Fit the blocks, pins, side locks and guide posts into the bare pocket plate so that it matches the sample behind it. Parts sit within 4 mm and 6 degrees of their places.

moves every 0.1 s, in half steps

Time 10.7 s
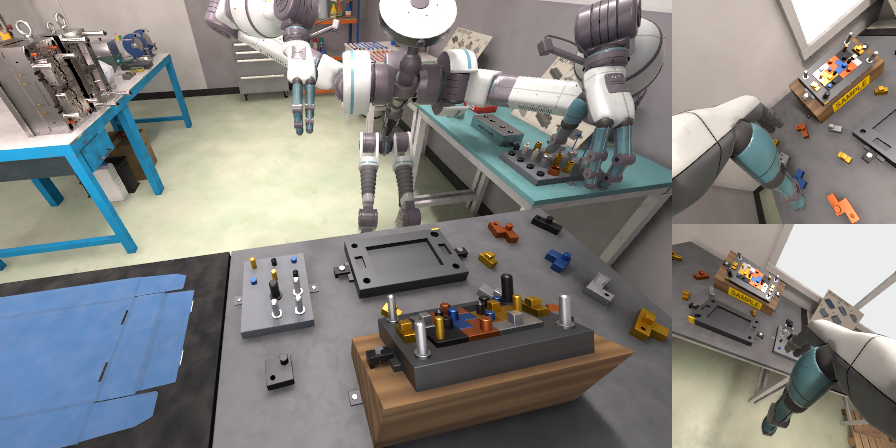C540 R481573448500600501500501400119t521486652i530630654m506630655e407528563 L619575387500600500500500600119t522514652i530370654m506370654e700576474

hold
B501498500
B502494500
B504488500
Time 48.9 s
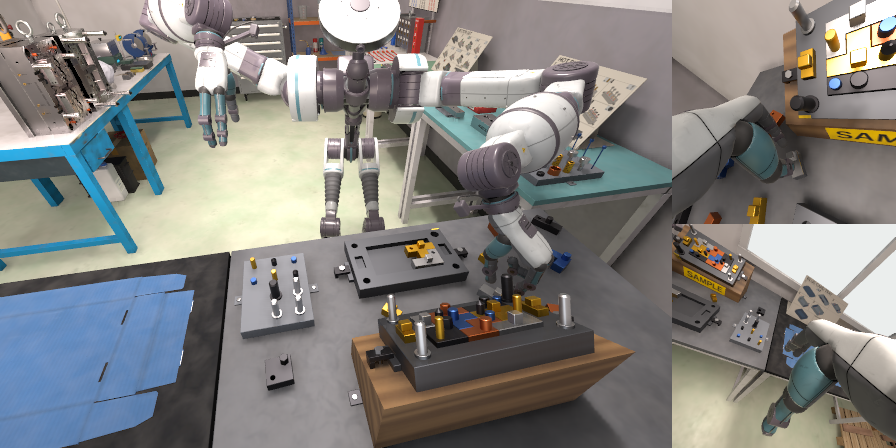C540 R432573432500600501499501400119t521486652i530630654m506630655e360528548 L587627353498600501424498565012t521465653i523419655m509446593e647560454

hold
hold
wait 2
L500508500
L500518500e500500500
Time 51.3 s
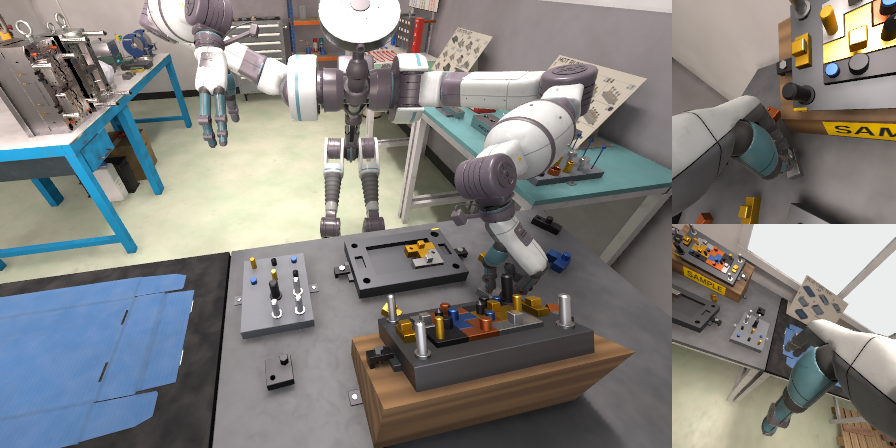C540 R432573432500600501499501400119t521486652i530630654m506630655e360528548 L587632353498600501424498565001t522459653i524429655m509446590e647562454

Lm500500496
Lt502478493m500500496
L500496500t502478492m500500496
L500492500m500500496
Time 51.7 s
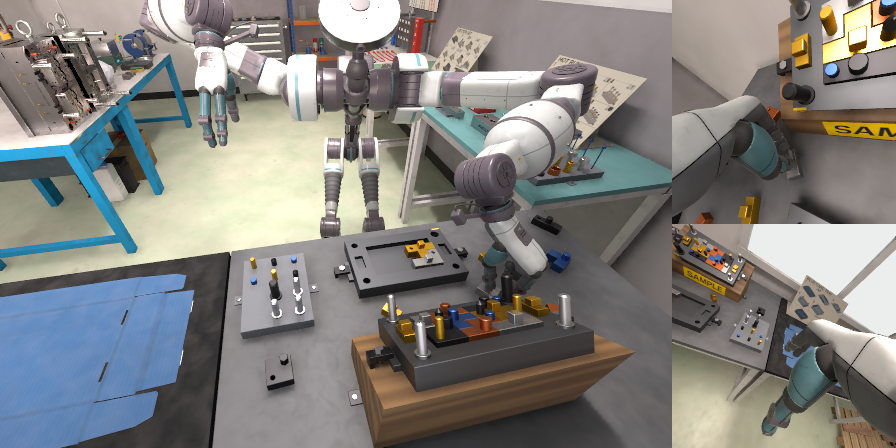C540 R432573432500600501499501400119t521486652i530630654m506630655e360528548 L587632353498600501424498565000t521459653i524430655m509446586e647561454

L500484500
L500474500m500500496
L500470500
L500470500m500499497
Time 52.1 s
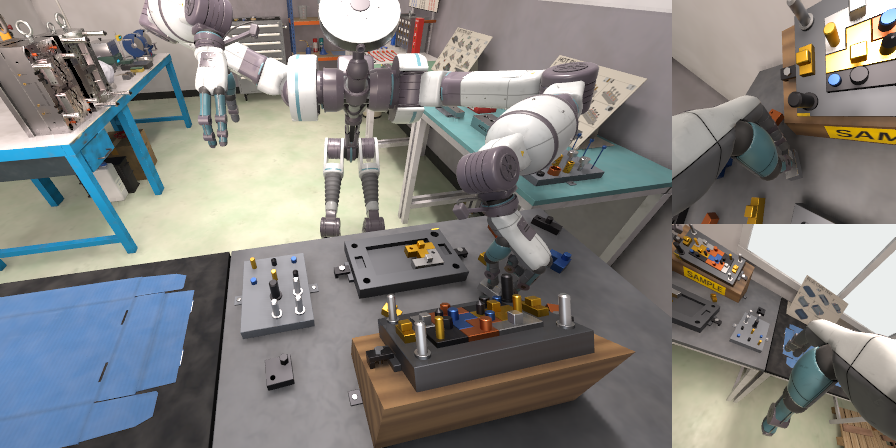C540 R432573432500600501499501400119t521486652i530630654m506630655e360528548 L587628353498600501424498565000t521458653i524429655m509446581e647560454

L500478500
L500486500
L500494500t504479493m500499499
hold
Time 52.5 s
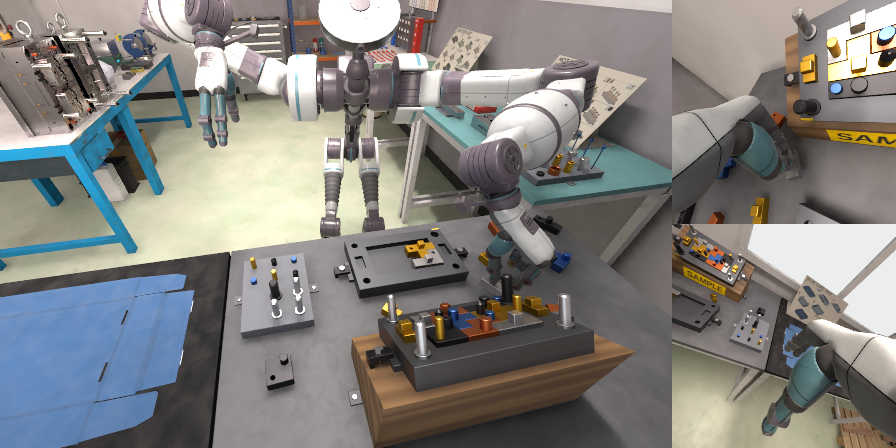C540 R432573432500600501499501400119t521486652i530630654m506630655e360528548 L587625353498600501424498565001t521458653i524429655m509445579e647559454

hold
Lm499502502
hold
Lm499502502
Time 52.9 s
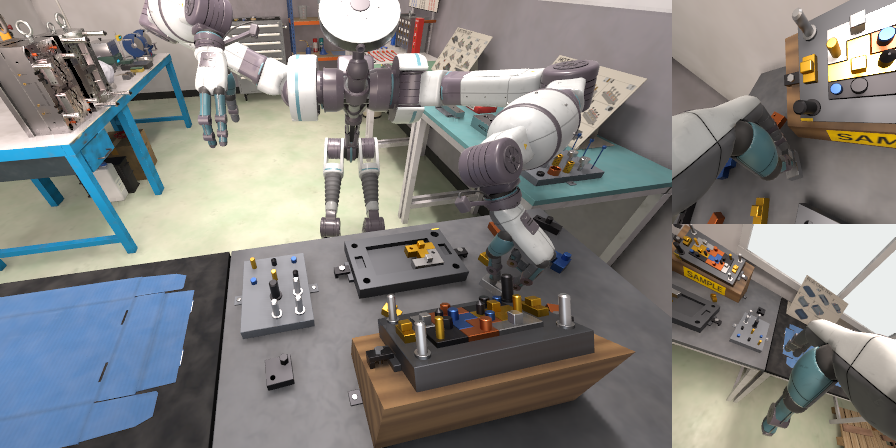C540 R432573432500600501499501400119t521486652i530630654m506630655e360528548 L587625353498600501424498565000t521458653i524429655m508447581e647559454

Lm500502502
Lm500503502
hold
Lm500502502
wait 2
L484488508500504500500e493486498
L463476516499508498500
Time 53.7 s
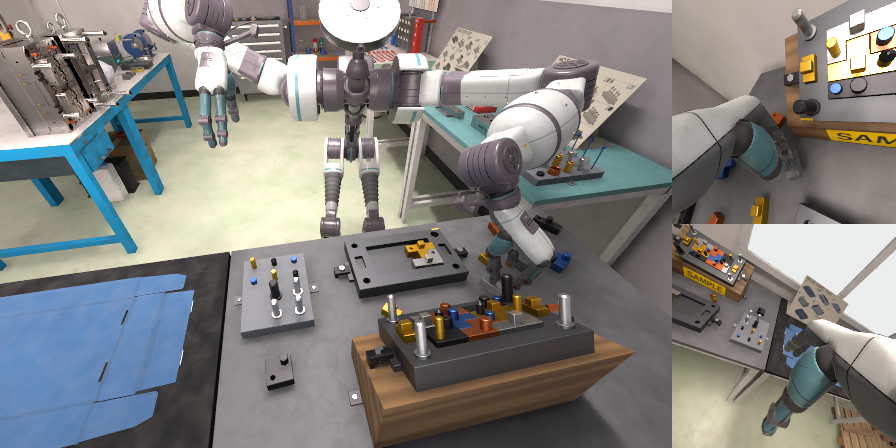C540 R432573432500600501499501400119t521486652i530630654m506630655e360528548 L586625353498600501425498566000t521458653i524429655m508450584e647558454

L444464523497512499500
L432460529497516499500
L420456533500518500500e481472494
L411458536500520500500e473468490
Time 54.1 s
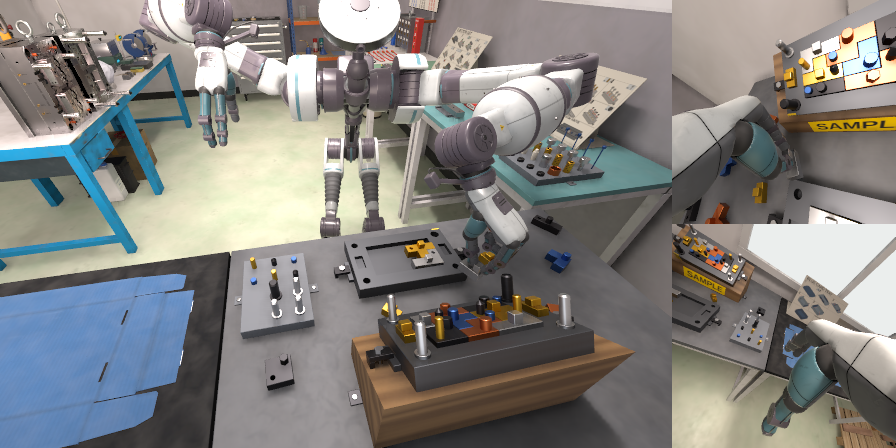C540 R432573432500600501499501400119t521486652i530630654m506630655e360528548 L575618358499600500431500572000t521458653i524429655m508450584e644554453

L403462539497522499500e470472487
L400472542497524499500e470478485
L400486542500524500500e466482482
L400500542500524500500e463488479
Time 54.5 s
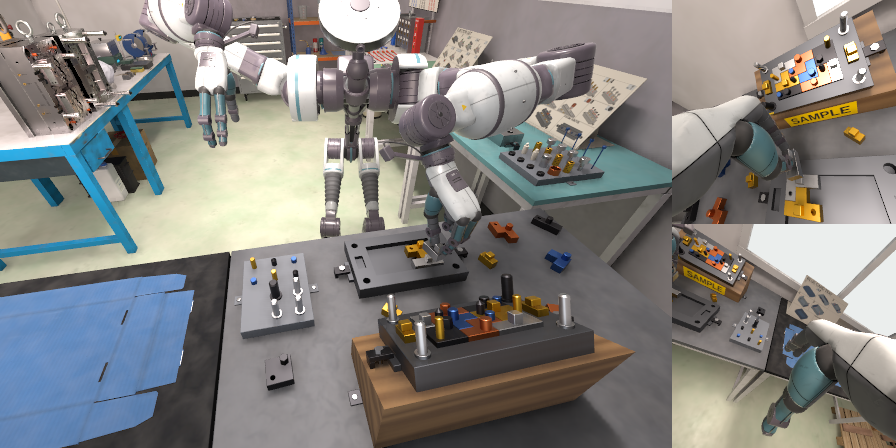C540 R432573432500600501499501400119t521486652i530630654m506630655e360528548 L552611368500600498445502584000t521458653i524429655m508450584e637549450

L402514541498522501500e462500475
L406524540498522501500e462502475
L415528535498520501500e462504475
L426528531500518500500e465508476
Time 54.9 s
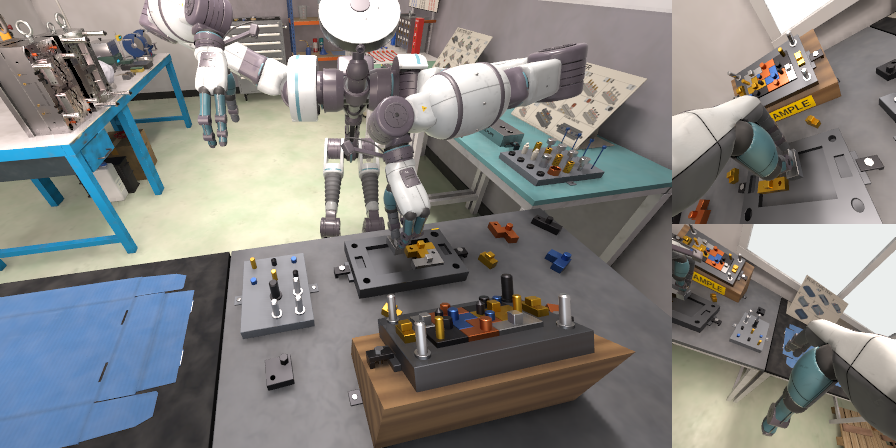C540 R432573432500600501499501400119t521486652i530630654m506630655e360528548 L532615376500600496459503591000t521458653i524429655m508450584e629548445

L441526526501514502500e470510480
L460518518501510502500e478508486
L478510510e489502493
L489504506
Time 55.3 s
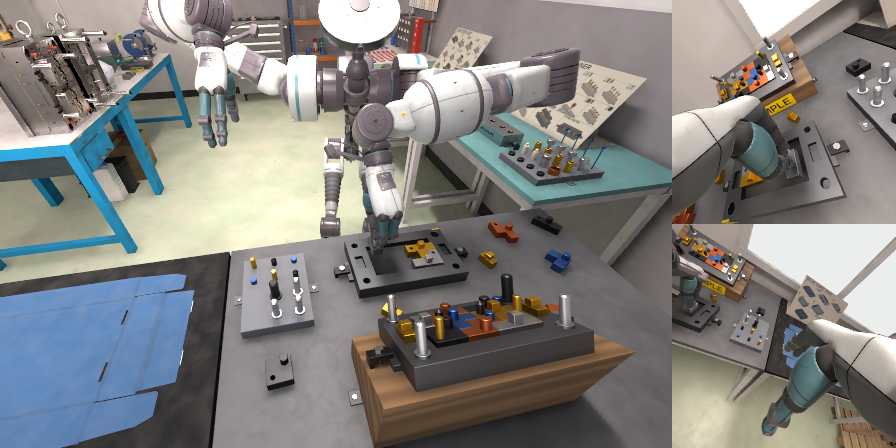C540 R432573432500600501499501400119t521486652i530630654m506630655e360528548 L523620380500600496466503594000t521458653i524429655m508450584e624550442

hold
L498500501500502500500
hold
hold
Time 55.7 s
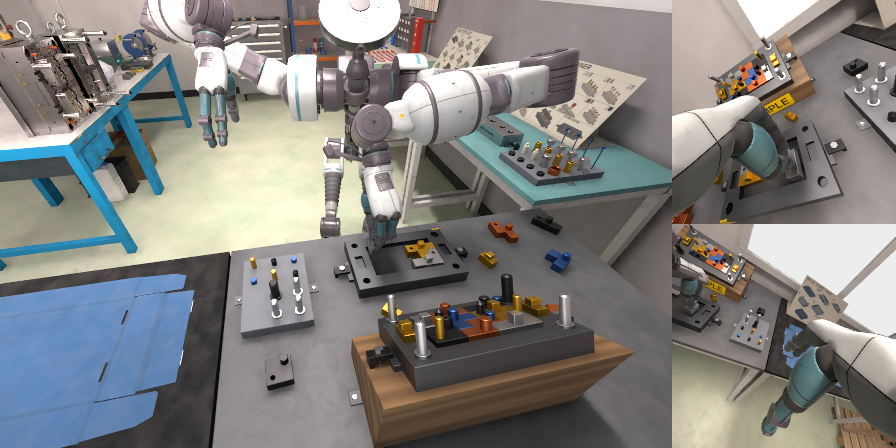C540 R432573432500600501499501400119t521486652i530630654m506630655e360528548 L522620380500600496467503594000t521458653i524429655m508450584e624550441

hold
L502502499
L503506497500502500500
L503510497500504500500
L502512499
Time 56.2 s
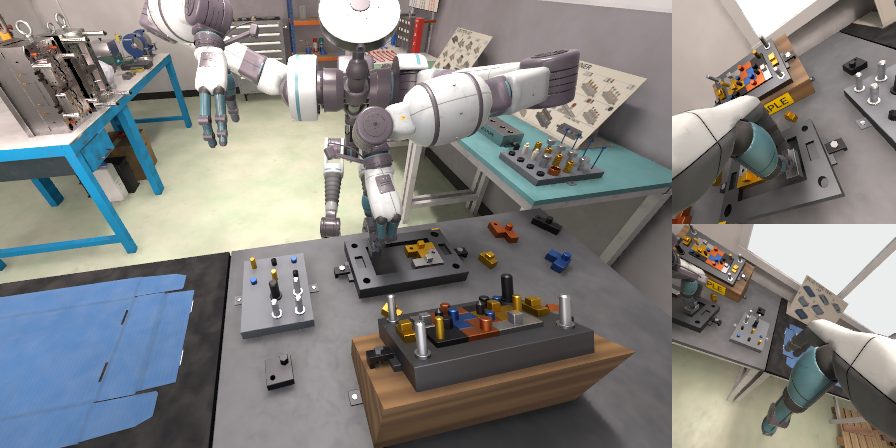C540 R432573432500600501499501400119t521486652i530630654m506630655e360528548 L523622380500600496468503595000t521458653i524429655m508450584e624551441

L501512502
L500512500
L500512500
L500512500500498500500
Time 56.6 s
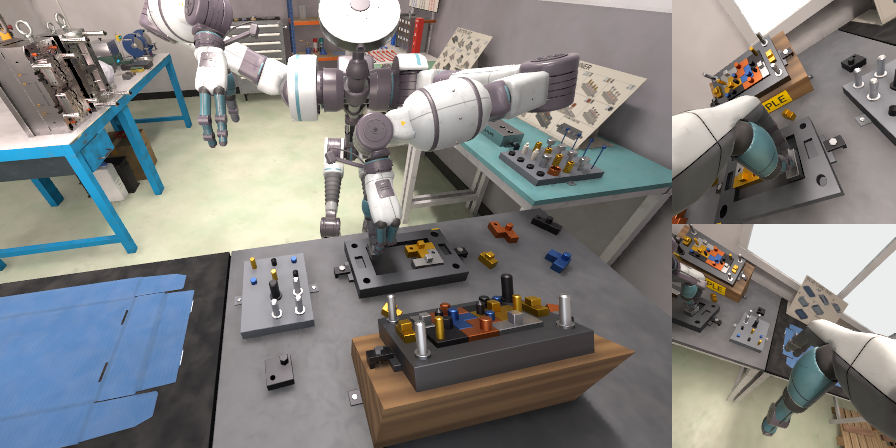C540 R432573432500600501499501400119t521486652i530630654m506630655e360528548 L523625380500600496469503595000t521458653i524429655m508450584e624553441

L499512503
L497510503500498500500
L498508501500498500500
L498506501
